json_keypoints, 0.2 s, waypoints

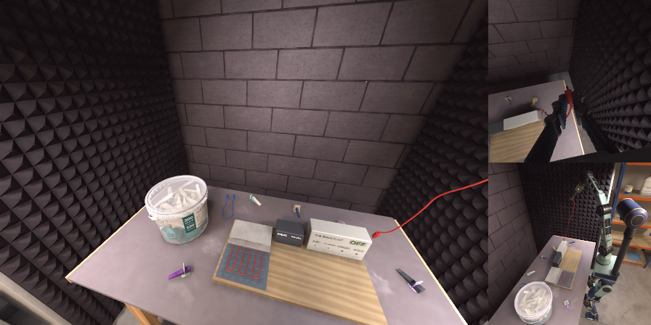R 459 -340 601, 55 -23 -80, -5 -97 25, 13. Base. Camera 8 158 658, 84 23 -49, 26 -96 0
{"arm": {"points": [393.3, -311.6, 696.9, 460.1, -323.5, 596.5, 458.5, -355.9, 604.9]}, "base": [0.0, 0.0, 0.000]}

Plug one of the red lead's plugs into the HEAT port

{"arm": {"points": [393.0, -310.8, 697.2, 459.5, -329.4, 598.6, 458.6, -348.7, 603.7]}, "base": [-1.8, 14.8, 0.001]}
